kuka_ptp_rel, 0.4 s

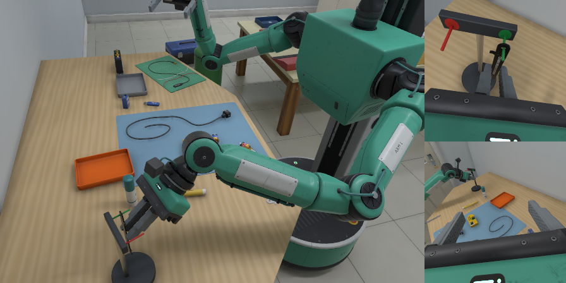R joints 47 41 9 114 -95 84 -7, 582 -325 317, 68 69 -24, 72 -70 0, 110. L joints 72 25 -49 66 -150 70 37, 901 273 113, 77 11 -63, 14 -99 0, 14. Torso joints 458. Camera 944 648 648, -38 -66 -65, -89 45 5

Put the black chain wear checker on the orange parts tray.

L: PTP_REL {A1 -1.88, A2 2.80, A3 0.26, A4 7.64, A5 0.22, A6 3.54, A7 2.13}
L: GRIP(0.0)
